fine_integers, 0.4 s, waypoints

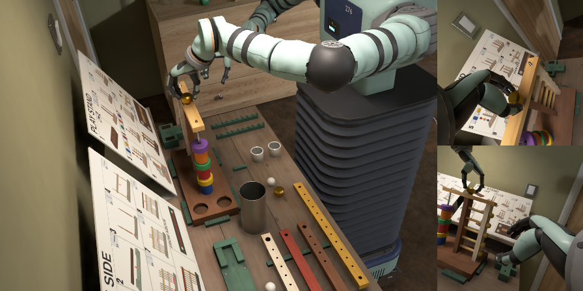R 418 -164 210, 46 54 -71, 86 -8 50, 46, tips 12 10 105, 18 69 105, 4 68 105. L 548 41 306, -1 1 -100, -81 58 1, 28, tips 13 -19 104, 18 -59 105, 4 -59 105. Base. Camera 691 941 882, -18 -75 -64, -95 30 -9
41787,-16413,21002,-19438,-21131,-11918,4602,1243,985,10457,1785,6853,10520,352,6842,10485,54847,4070,30551,14384,-27910,-134,2771,1281,-1898,10411,1809,-5941,10482,361,-5918,10508,0,0,0

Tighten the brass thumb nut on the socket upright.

41825,-16525,20970,-19443,-21137,-11907,4599,1250,929,10458,1760,6805,10522,354,6842,10481,54856,3863,30343,22175,-22275,-46,3356,1297,-1635,10408,1809,-6207,10482,362,-6221,10485,12,-4,-1
